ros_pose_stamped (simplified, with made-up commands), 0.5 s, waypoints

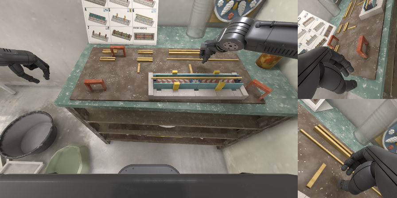R 586 -244 819, 6 1 -100, 100 -4 6, 17, tips 13 25 104, 20 54 105, 5 54 105, -8 34 55, -18 33 50. L 410 359 881, 0 0 -100, -70 71 0, 15, tips 12 -25 105, 20 -53 106, 5 -53 105, -9 -34 55, -18 -33 50. Base. Head 0 56. Camera 123 1 1183, 56 0 -83, 0 -100 0
right_pose: {position: {x: 0.5858, y: -0.2444, z: 0.8191}, orientation: {x: 0.721, y: 0.692, z: 0.024, w: 0.018}}
right_gripper: {position: 0.0168}
right_thumb: {thumb_x: 0.0128, thumb_y: 0.0246, thumb_z: 0.1040}
right_index: {index_x: 0.0200, index_y: 0.0541, index_z: 0.1050}
right_middle: {middle_x: 0.0049, middle_y: 0.0540, middle_z: 0.1053}
right_ring: {ring_x: -0.0085, ring_y: 0.0339, ring_z: 0.0552}
right_little: {little_x: -0.0180, little_y: 0.0330, little_z: 0.0502}
left_pose: {position: {x: 0.4096, y: 0.3585, z: 0.8810}, orientation: {x: 0.381, y: -0.925, z: -0.001, w: 0.001}}
left_gripper: {position: 0.0152}
left_thumb: {thumb_x: 0.0125, thumb_y: -0.0254, thumb_z: 0.1048}
left_index: {index_x: 0.0201, index_y: -0.0533, index_z: 0.1058}
left_middle: {middle_x: 0.0053, middle_y: -0.0529, middle_z: 0.1052}
left_ring: {ring_x: -0.0086, ring_y: -0.0342, ring_z: 0.0551}
left_little: {little_x: -0.0183, little_y: -0.0326, little_z: 0.0501}
base: {forward: 0.0000, left: 0.0000, turn_left: 0.000}
head: {pan: 0.000, tilt: 0.978}

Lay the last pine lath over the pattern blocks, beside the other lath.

right_pose: {position: {x: 0.6599, y: -0.2801, z: 0.7859}, orientation: {x: 0.715, y: 0.699, z: 0.004, w: 0.004}}
right_gripper: {position: 0.0167}
right_thumb: {thumb_x: 0.0129, thumb_y: 0.0244, thumb_z: 0.1040}
right_index: {index_x: 0.0200, index_y: 0.0542, index_z: 0.1050}
right_middle: {middle_x: 0.0048, middle_y: 0.0540, middle_z: 0.1053}
right_ring: {ring_x: -0.0085, ring_y: 0.0339, ring_z: 0.0548}
right_little: {little_x: -0.0178, little_y: 0.0330, little_z: 0.0503}
left_pose: {position: {x: 0.4099, y: 0.3593, z: 0.8811}, orientation: {x: 0.388, y: -0.922, z: 0.000, w: 0.002}}
left_thumb: {thumb_x: 0.0125, thumb_y: -0.0250, thumb_z: 0.1048}
left_index: {index_x: 0.0201, index_y: -0.0534, index_z: 0.1058}
left_middle: {middle_x: 0.0053, middle_y: -0.0534, middle_z: 0.1052}
left_ring: {ring_x: -0.0087, ring_y: -0.0343, ring_z: 0.0546}
left_little: {little_x: -0.0181, little_y: -0.0326, little_z: 0.0502}
base: {forward: -0.0003, left: 0.0002, turn_left: 0.000}
